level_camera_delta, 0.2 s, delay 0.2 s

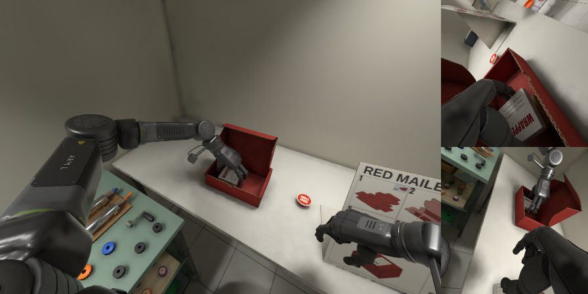R 258 435 143, 0 100 0, -66 -1 75, 29, tips 15 16 124, 15 77 125, 6 43 74, -9 40 66, -21 39 60. L 33 524 447, 9 98 17, -87 0 49, 91, tips 15 6 124, 24 -100 125, 6 -100 125, -10 -41 62, -22 -40 56. Base. Head 22 38. Camera 1389, -1 65 76, 100 2 0

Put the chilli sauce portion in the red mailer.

R500500500500500500499t500500500m500500500r500500500l500500500 L490435471500499500497t500498500i500502500m500502500r500500504l500501504 B500500500
